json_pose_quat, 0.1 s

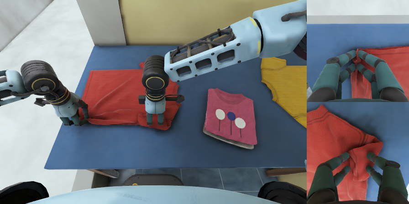R 364 -5 24, -1 0 -100, -100 0 1, 38, tips 19 -27 131, 19 27 131, -19 27 131, -19 -27 131. L 356 281 19, 0 0 -100, 100 0 0, 0, tips 19 6 132, 19 -10 132, -19 -11 131, -19 4 131. Base. Head 0 56. Camera 124 1 479, 56 0 -83, 0 -100 0
{"right": {"position": [0.364, -0.005, 0.024], "rotation": [0.003, 0.707, -0.707, -0.004], "gripper": 0.038, "thumb": [0.019, -0.027, 0.131], "index": [0.019, 0.027, 0.131], "middle": [-0.019, 0.027, 0.131], "ring": [-0.019, -0.027, 0.131]}, "left": {"position": [0.356, 0.281, 0.019], "rotation": [0.000, -0.709, -0.705, 0.001], "gripper": 0.000, "thumb": [0.019, 0.006, 0.132], "index": [0.019, -0.010, 0.132], "middle": [-0.019, -0.011, 0.131], "ring": [-0.019, 0.004, 0.131]}, "base": [0.000, 0.000, 0.000], "head": [0.000, 0.978]}

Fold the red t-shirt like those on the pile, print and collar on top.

{"right": {"position": [0.364, -0.005, 0.019], "rotation": [0.001, 0.707, -0.707, -0.001], "middle": [-0.019, 0.028, 0.131]}, "left": {"position": [0.356, 0.281, 0.018], "thumb": [0.019, -0.024, 0.111], "index": [0.019, 0.033, 0.098], "middle": [-0.019, 0.029, 0.101], "ring": [-0.019, -0.034, 0.099]}}
